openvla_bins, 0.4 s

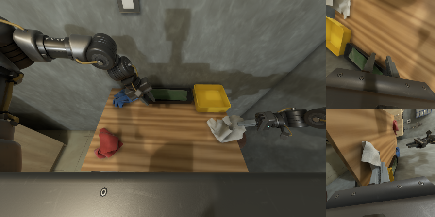R 391 80 564, -91 18 38, -41 -55 -73, 3. L -67 -37 565, 43 53 74, -88 44 20, 30. Base. Head 0 55. Camera 602, 0 -57 -82

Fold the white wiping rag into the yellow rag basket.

103 99 93 125 166 100 0 128 128 128 128 128 128 69 128 128 128 128 128
